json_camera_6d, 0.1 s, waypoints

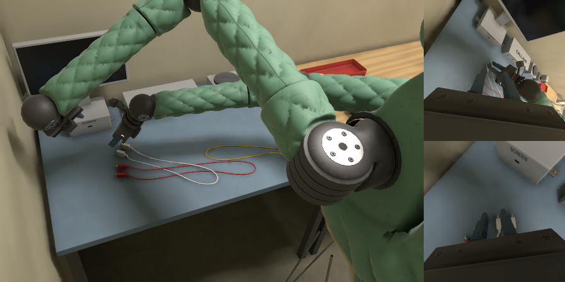R -345 -3 1387, -59 50 63, 21 -66 72, 28. L -408 -62 1158, 4 4 100, 72 -70 0, 34. Base. Camera 1042, 5 -73 -69
{"right": {"position": [-0.345, -0.003, 1.387], "rotation": [-0.779, -0.560, -0.283, 0.211, -0.659, 0.722], "gripper": 0.028}, "left": {"position": [-0.408, -0.062, 1.158], "rotation": [-0.696, -0.716, 0.053, 0.717, -0.697, -0.002], "gripper": 0.034}, "base": [0.000, 0.000, 0.000]}

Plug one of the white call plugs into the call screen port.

{"right": {"position": [-0.347, -0.001, 1.386], "rotation": [-0.780, -0.558, -0.282, 0.211, -0.659, 0.722], "gripper": 0.028}, "left": {"position": [-0.410, -0.060, 1.160], "rotation": [-0.698, -0.714, 0.053, 0.715, -0.699, -0.003], "gripper": 0.034}, "base": [0.000, 0.000, 0.000]}
